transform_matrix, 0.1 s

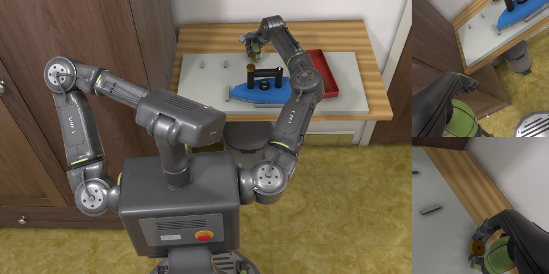R 698 -265 40, 0 0 -100, 95 32 0, 24, tips 15 25 125, 24 63 126, 6 65 126, -10 41 66, -22 39 59. L 230 -7 132, -12 0 -99, -99 0 12, 96, tips 15 12 123, 21 -106 124, 4 -106 125, -13 -107 122, -28 -104 102. Base. Camera -554 -101 1074, 64 3 -77, -4 -100 -7
right matrix: -0.317 0.948 0.001 0.698 0.948 0.317 0.001 -0.265 0.001 0.001 -1.000 0.040; gripper: 0.024; thumb: 0.015 0.025 0.125; index: 0.024 0.063 0.126; middle: 0.006 0.065 0.126; ring: -0.010 0.041 0.066; little: -0.022 0.039 0.059
left matrix: 0.001 -0.993 -0.121 0.230 -1.000 -0.002 0.001 -0.007 -0.001 0.121 -0.993 0.132; gripper: 0.096; thumb: 0.015 0.012 0.123; index: 0.021 -0.106 0.124; middle: 0.004 -0.106 0.125; ring: -0.013 -0.107 0.122; little: -0.028 -0.104 0.102
base: 0.000 0.000 0.000

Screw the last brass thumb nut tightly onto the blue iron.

right matrix: -0.317 0.948 0.001 0.698 0.948 0.317 0.001 -0.265 0.001 0.001 -1.000 0.039; gripper: 0.006; thumb: 0.017 0.045 0.119; index: 0.022 0.055 0.123; middle: 0.006 0.054 0.122; ring: -0.010 0.041 0.064; little: -0.021 0.039 0.057
left matrix: 0.001 -0.993 -0.120 0.230 -1.000 -0.002 0.001 -0.007 -0.001 0.120 -0.993 0.132
